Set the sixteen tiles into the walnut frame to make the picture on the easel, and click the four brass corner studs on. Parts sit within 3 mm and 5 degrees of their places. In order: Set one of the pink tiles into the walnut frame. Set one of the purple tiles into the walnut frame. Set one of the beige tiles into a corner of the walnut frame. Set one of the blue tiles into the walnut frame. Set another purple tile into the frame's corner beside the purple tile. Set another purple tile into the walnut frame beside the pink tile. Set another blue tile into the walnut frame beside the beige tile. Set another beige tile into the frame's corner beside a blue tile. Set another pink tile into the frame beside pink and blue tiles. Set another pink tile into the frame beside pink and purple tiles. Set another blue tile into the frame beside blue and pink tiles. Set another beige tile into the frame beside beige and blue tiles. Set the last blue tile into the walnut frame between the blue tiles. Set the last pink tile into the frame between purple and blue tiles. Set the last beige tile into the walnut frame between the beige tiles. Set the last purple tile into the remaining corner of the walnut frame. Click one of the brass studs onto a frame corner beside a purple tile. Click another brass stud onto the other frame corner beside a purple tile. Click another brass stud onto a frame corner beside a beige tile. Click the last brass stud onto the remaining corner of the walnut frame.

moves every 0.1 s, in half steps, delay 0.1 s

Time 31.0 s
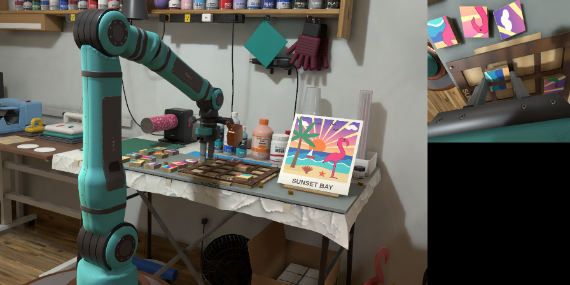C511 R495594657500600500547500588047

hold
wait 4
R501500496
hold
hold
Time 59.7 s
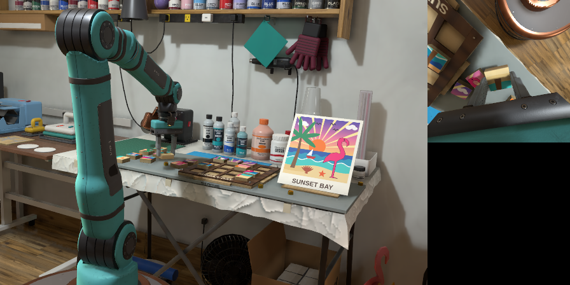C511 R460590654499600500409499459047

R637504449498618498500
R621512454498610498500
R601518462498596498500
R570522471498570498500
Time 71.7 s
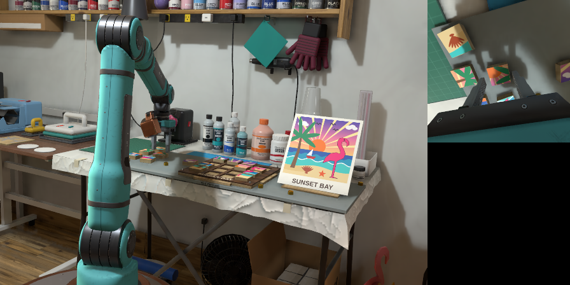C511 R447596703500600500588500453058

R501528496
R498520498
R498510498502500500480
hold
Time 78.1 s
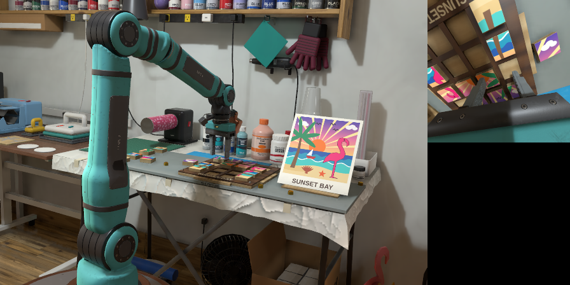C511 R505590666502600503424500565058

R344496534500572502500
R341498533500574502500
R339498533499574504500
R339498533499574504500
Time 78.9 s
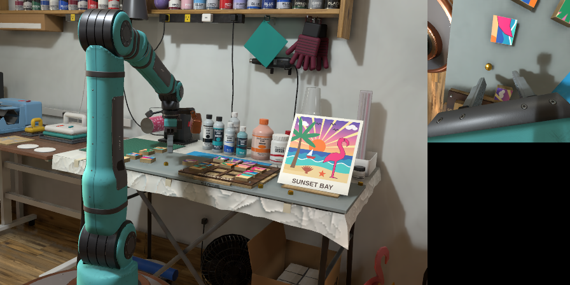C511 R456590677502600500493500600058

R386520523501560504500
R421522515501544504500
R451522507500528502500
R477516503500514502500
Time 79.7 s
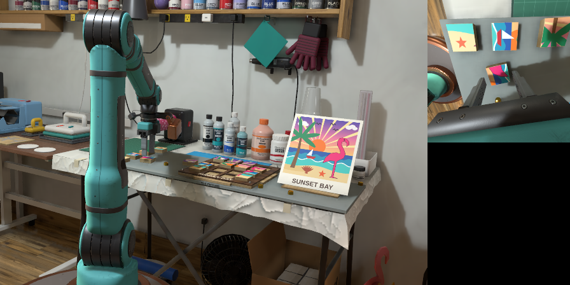C511 R437596682500600500528500596058

hold
R498510498
R498522500500498500500
R498530500
R500528498
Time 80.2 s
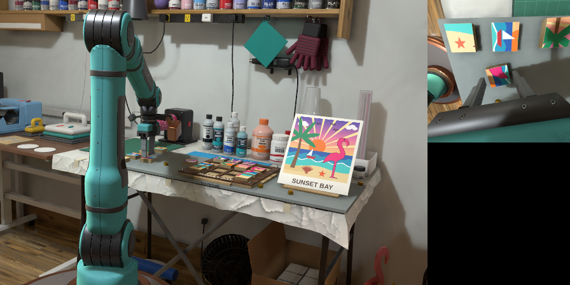C511 R436598682500600500528500596058

R500520498
R500510498502500500480
R498504498
hold
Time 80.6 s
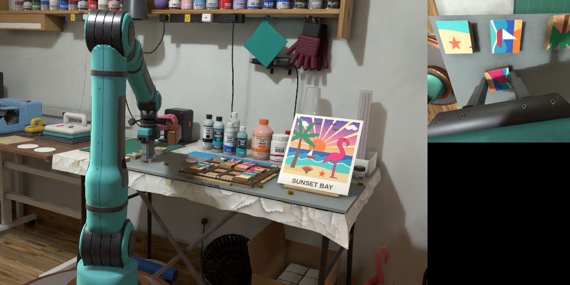C511 R437601682500600500527500596047

hold
R500496498500500500500
R500482498
R500464498
R503448495500494500500
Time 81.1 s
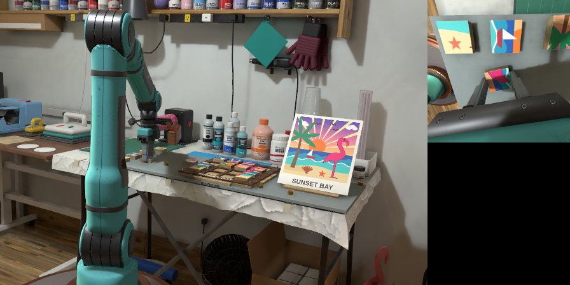C511 R437601682500600500527500596047

R512442491500484500500
R535448483500458500500
R560458473500432500500
R585474460500408500500
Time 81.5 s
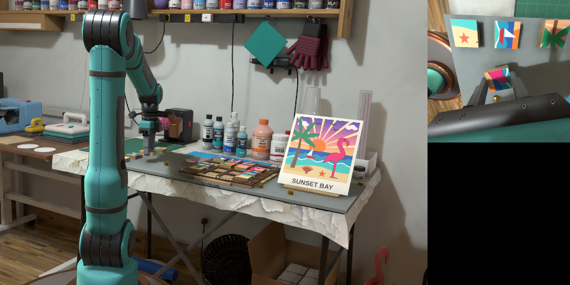C511 R438593681500600500519500598047

R606486450500394498500
R617494445500388498500
R624496442500386498500
R624496440500386498500
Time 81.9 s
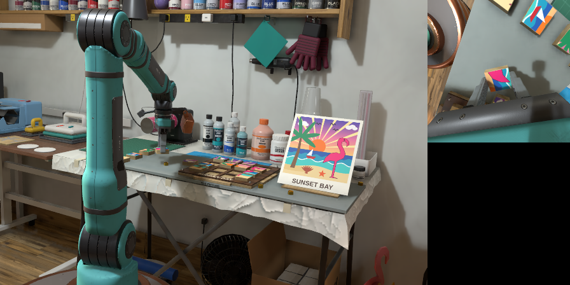C511 R453590674499600500466500594047

R624498440500384498500
R624498440500384498500
R624498440500386498500
R626498441500386498500
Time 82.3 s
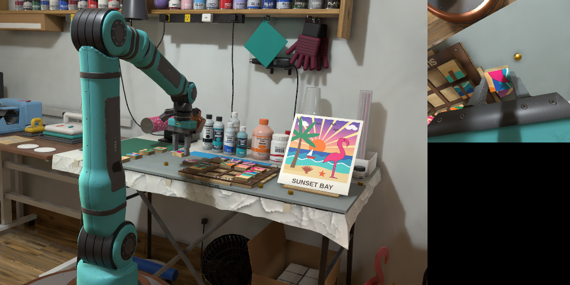C511 R473590665500600500417500556047

R624498442500386498500
R626498443500386500500
R624498442500386500500
R626500443498384498500
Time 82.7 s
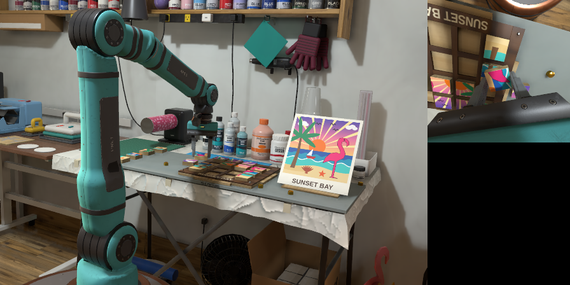C511 R493590656500600501400500496047

R624502442498382498500
R615508446498386498500
R601516451500394498500
R576522464500416498500
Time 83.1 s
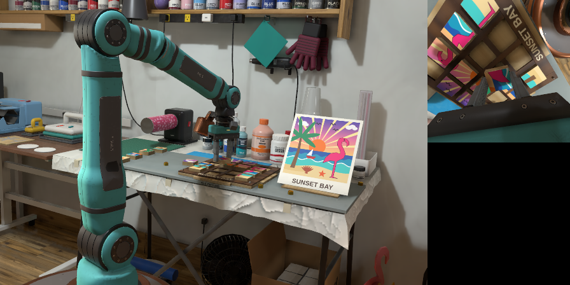C511 R512590647499600500422500438047

R549522476500442498500
R525518489498468498500
R511514496
hold
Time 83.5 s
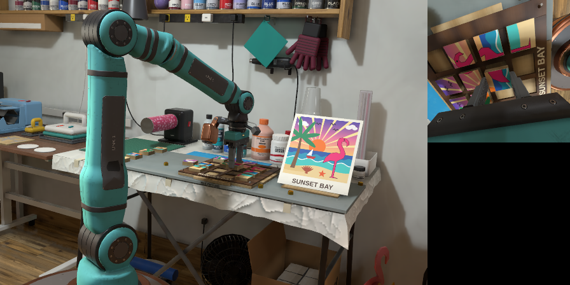C511 R522594642500600501451500413047

hold
hold
hold
R498504498
R500512498
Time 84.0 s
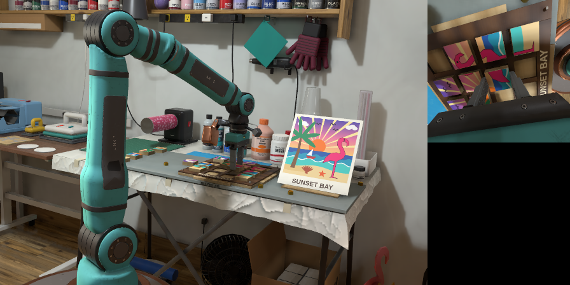C511 R523595642500600500453500412047

R500518498
R500520498
R498514498
R498508500500500500510
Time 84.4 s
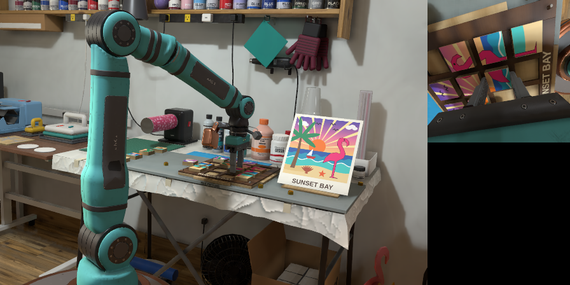C511 R523598642500600500453500412047

R498502500500500500505
hold
hold
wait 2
R500482498
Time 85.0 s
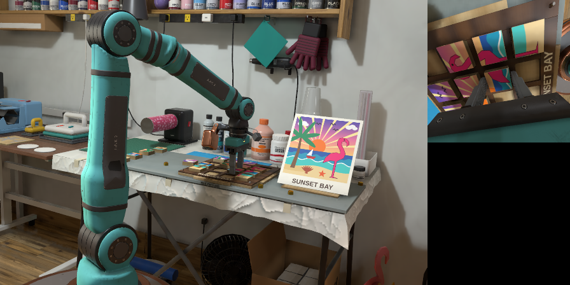C511 R523599642500600500453500412052

R498464500
R494450501
R485448503500500500506
R459462509
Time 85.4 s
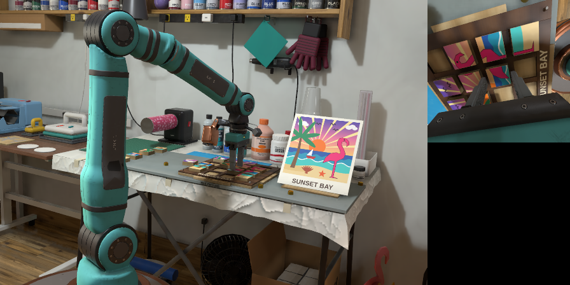C511 R523594642500600500453500412052

R432476519
R395486529
R364492539
R344496544
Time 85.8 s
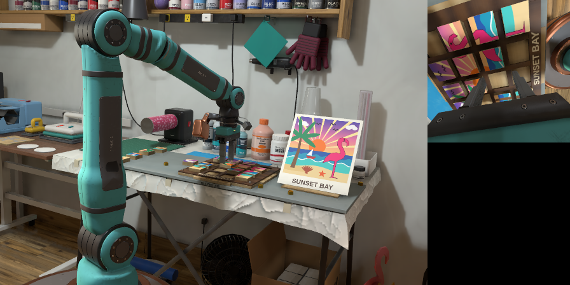C511 R511590646500600500453500412058

R334498546
R329498547502498502500
R327498547
R327498547
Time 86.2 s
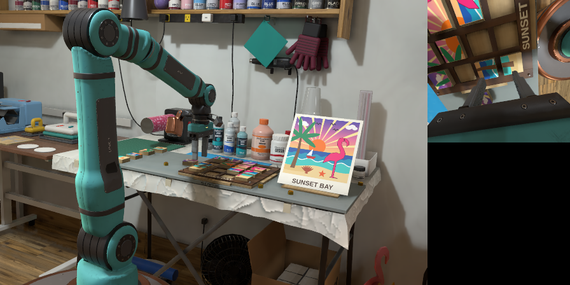C511 R486590654501600500453500412058

R327498549
R327498549
R327498549
R325498548
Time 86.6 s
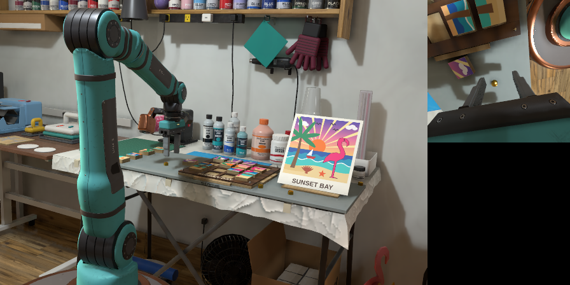C511 R459590662501600500453500412058

R327498549
R327500547
R334504546
R351512540
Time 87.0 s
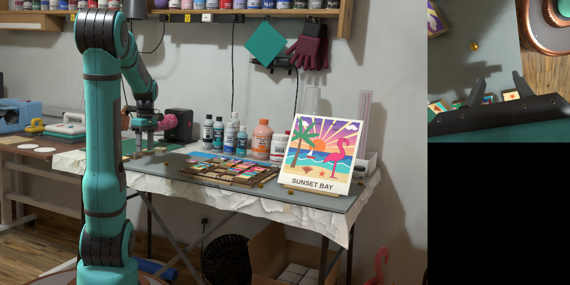C511 R432590670501600500453500412058

R377520534
R415522524
R448522513
R474518506
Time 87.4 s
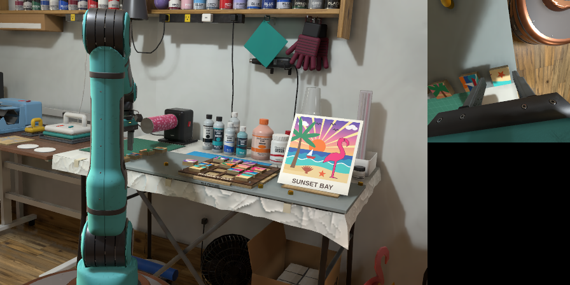C511 R413593676500600500453500412058

R489512502
hold
hold
R498500498
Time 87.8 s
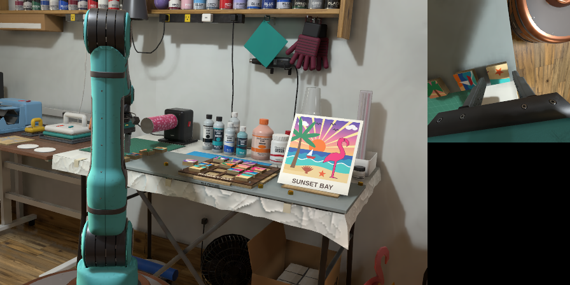C511 R411595676500600500453500411058

hold
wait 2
R500510498
R502522498
R503528497
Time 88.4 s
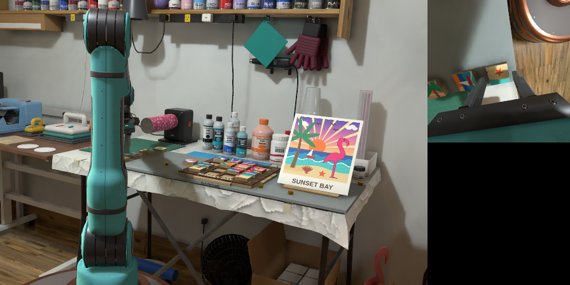C511 R411596676500600500453500411058

R501528496
R501520496
R498512498500500500480
hold
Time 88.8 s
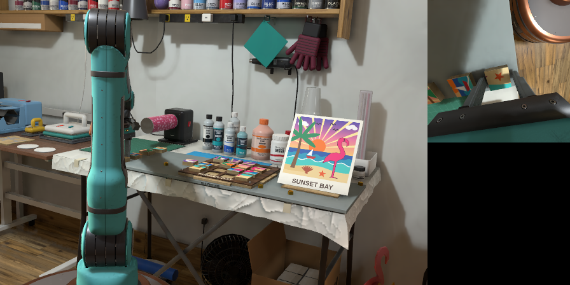C511 R412601676500600500453500411058

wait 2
R500496498
R500482498
R500464498
R505448495500504500500
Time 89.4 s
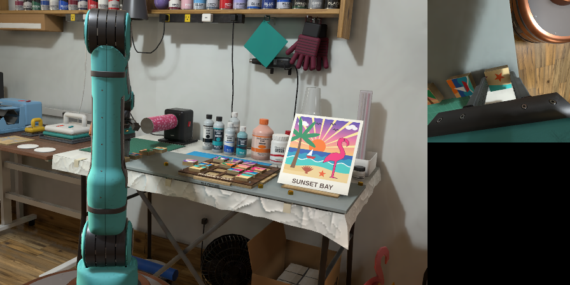C511 R411601676500600500453500411047

R514442491500508500500
R537448482500520500500
R562458469500534500500
R597472454500546498500
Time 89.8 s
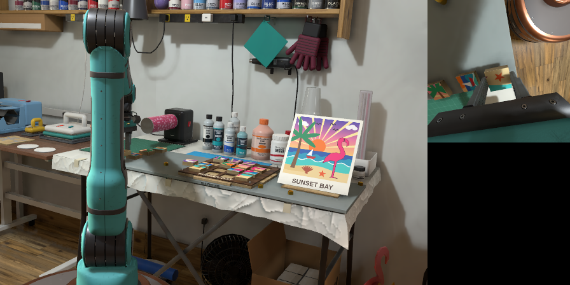C511 R414593675499600500450500414047

R624486442500556498500
R644494434500562498500
R654498428500564498500
R658498427500564498500
